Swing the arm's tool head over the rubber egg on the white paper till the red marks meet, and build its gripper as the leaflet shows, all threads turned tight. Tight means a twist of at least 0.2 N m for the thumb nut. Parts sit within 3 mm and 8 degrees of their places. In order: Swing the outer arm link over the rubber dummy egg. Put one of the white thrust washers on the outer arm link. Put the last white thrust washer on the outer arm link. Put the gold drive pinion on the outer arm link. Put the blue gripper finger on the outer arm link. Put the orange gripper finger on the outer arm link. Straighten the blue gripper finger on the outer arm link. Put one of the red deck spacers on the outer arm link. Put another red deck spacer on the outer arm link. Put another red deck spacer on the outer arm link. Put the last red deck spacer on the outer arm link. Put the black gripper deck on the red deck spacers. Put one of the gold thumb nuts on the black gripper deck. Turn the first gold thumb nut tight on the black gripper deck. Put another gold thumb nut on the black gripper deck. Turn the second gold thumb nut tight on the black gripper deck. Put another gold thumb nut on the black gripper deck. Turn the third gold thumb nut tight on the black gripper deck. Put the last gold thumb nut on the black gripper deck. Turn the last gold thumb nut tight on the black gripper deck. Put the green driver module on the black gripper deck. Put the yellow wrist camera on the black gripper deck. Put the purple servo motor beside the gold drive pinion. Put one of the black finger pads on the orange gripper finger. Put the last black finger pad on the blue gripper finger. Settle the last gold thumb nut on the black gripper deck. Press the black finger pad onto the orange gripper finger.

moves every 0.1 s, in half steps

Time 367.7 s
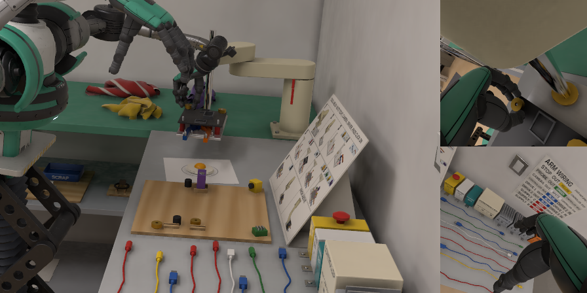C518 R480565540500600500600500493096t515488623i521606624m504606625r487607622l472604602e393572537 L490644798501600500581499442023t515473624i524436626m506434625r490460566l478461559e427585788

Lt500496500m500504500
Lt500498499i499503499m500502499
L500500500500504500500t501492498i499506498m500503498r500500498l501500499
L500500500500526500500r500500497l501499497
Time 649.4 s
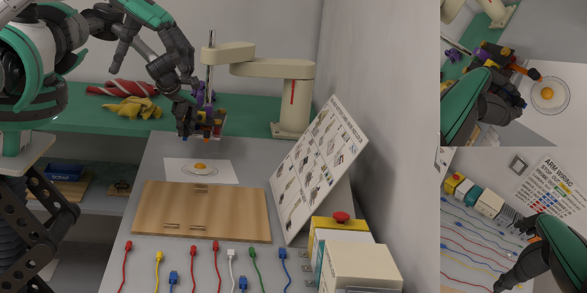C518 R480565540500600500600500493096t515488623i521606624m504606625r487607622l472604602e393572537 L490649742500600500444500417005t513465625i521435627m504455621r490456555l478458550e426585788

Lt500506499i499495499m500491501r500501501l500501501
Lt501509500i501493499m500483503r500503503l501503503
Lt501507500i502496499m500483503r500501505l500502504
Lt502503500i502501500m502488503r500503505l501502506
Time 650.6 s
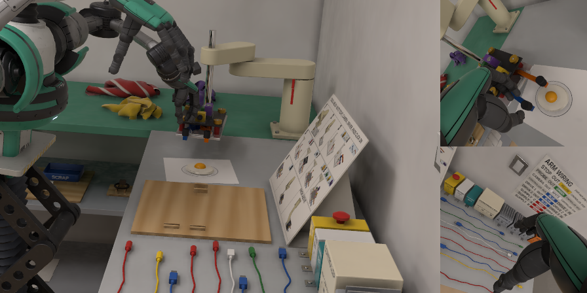C518 R480565540500600500600500493096t515488623i521606624m504606625r487607622l472604602e393572537 L490640742500600500444500417025t515473624i524433625m506433625r490460566l478461559e424583789

hold
L500478503t500506500i500494500m500494500
L502460507t500507500i500493500m500493500
L506460524
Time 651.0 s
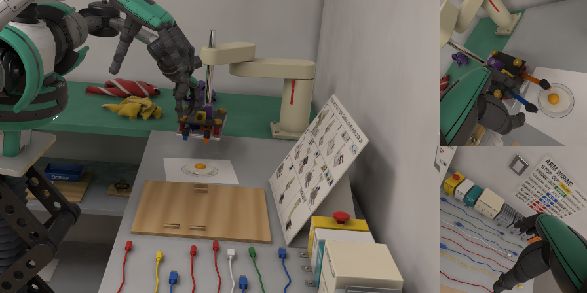C518 R480565540500600500600500493096t515488623i521606624m504606625r487607622l472604602e393572537 L490635743500600500444500417036t515478624i524428625m506428625r490460566l478461559e423583789

L509474545
L508486570
L502496586501500498500
L487510583
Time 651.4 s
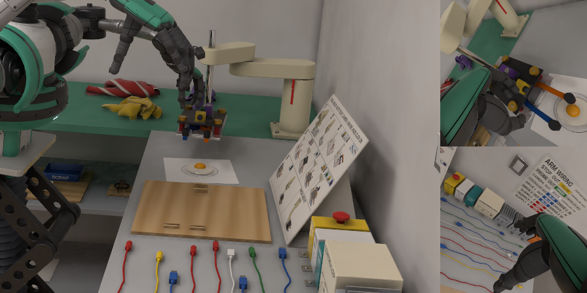C518 R480565540500600500600500493096t515488623i521606624m504606625r487607622l472604602e393572537 L491632758500600500444500417038t515480624i524426625m506426625r490460566l478461559e413586792

L474522570e425538504
L477528546
L486528522
L496518507
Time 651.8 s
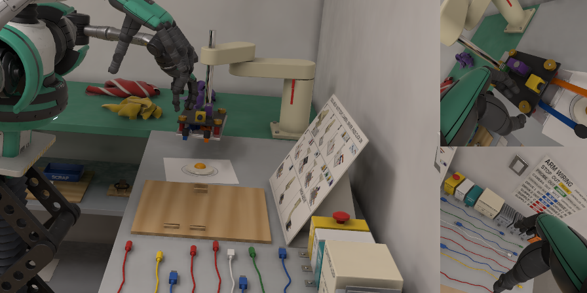C518 R480564540500600500600500493096t515488623i521606624m504606625r487607622l472604602e393572537 L487638766500600500444500417038t515480624i524426625m506426625r490460566l478461559e401592793

L499508502
hold
hold
L499512502501500498500
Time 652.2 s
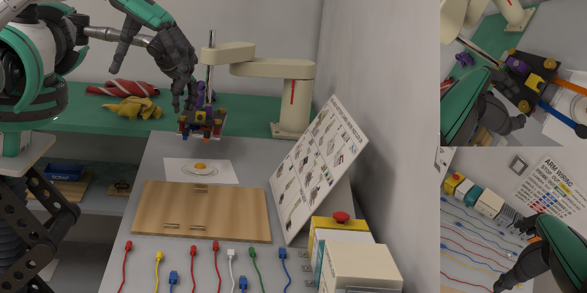C518 R480565540500600500600500493096t515488623i521606624m504606625r487607622l472604602e393572537 L487639767500600500444500417038t515480624i524426625m506426625r490460566l478461559e400592793

L499526502
L500530500
L500524500
L500514500
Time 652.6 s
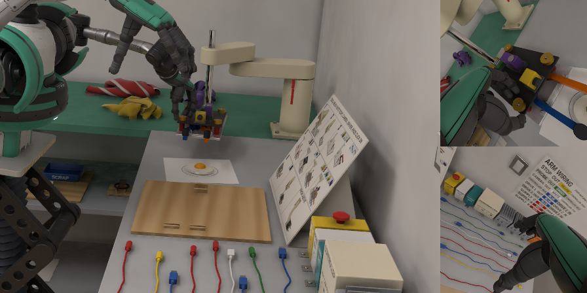C518 R480565540500600500600500493096t515488623i521606624m504606625r487607622l472604602e393572537 L487644767501600501444501417038t515480624i524426625m506426625r490460566l478461559e400592793

hold
hold
Lt500497500i500503500m500502500
Lt500495500i500505500m500504500
Li500505500m500504500
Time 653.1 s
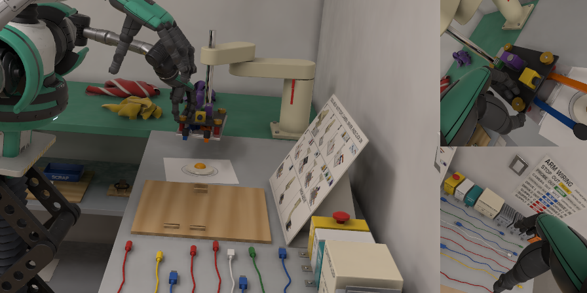C518 R480565540500600500600500493096t515488623i521606624m504606625r487607622l472604602e393572537 L487645767501600501444501417032t515477624i524430625m506429625r490460566l478461559e400592793

Lt500496500i500505500m500504500
Lt500497500i500505500m500504500
Lt500497500i500505500m500504500
Lt500497500i500505500m500504500
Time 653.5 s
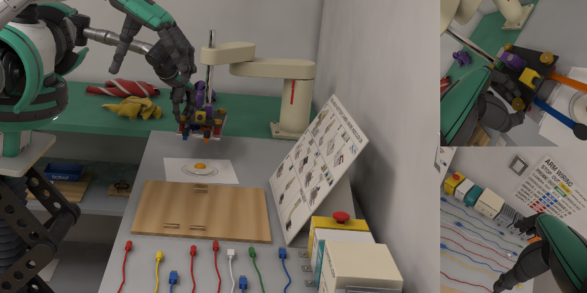C518 R480565540500600500600500493096t515488623i521606624m504606625r487607622l472604602e393572537 L487645767501600501444501417023t515473624i524435626m506434625r490460566l478461559e400592793

Lt500497500i500505500m500504500
Lt500497500i500501500m500504500
Lt500501500m500504500
Lm500505500
